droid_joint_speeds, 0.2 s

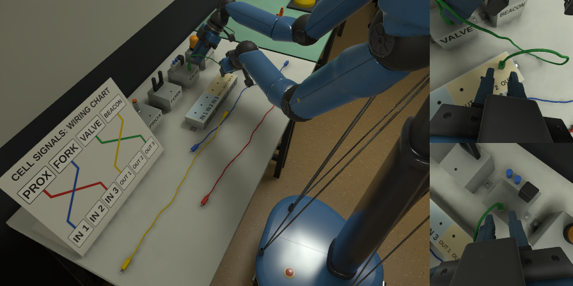R joints 16 28 66 31 -77 -64, 671 -266 113, 40 41 -82, 72 -70 1, 26. L joints -46 27 61 -2 -48 3, 539 -255 93, 46 -45 -76, -70 -72 0, 26. Torso joints 804. Base. Camera 182 736 886, 25 -60 -76, -93 -37 -1

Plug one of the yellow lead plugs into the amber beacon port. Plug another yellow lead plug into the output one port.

[0.08, -0.09, 0.57, -0.05, -0.47, 0.17, 0.72, 0.06, -0.29, 0.99, 0.03, -0.83, -0.13, 0.72, 0.000, 0.000, 0.000, 0.00]
